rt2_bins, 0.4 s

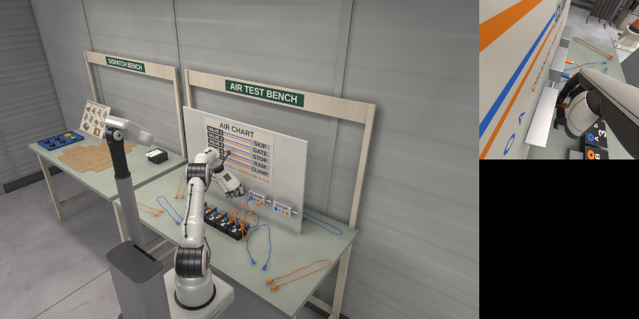R 693 319 979, 36 14 -92, -14 -97 -21, 0, tips 19 52 153, 27 81 157, 9 65 88, -15 61 79, -32 59 72. Base. Camera -537 -763 2063, 67 57 -46, 64 -77 -2

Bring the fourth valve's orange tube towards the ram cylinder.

0 128 128 128 128 128 128 255 128 128 128 128 128 128 128 128 128 128 128 128 128 128 128 128 128 128
